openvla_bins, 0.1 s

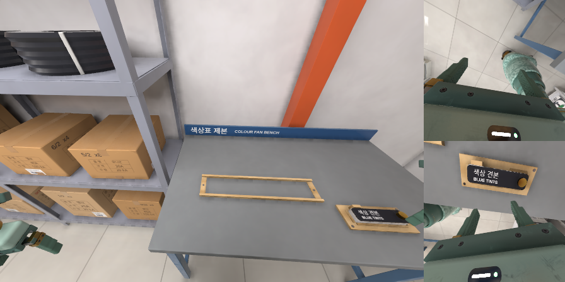R 614 220 413, 0 78 63, 95 -20 25, 70. L -463 286 357, 0 78 63, 98 -13 16, 110. Base. Head -11 39. Camera 574, 0 -78 -63

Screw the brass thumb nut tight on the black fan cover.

done
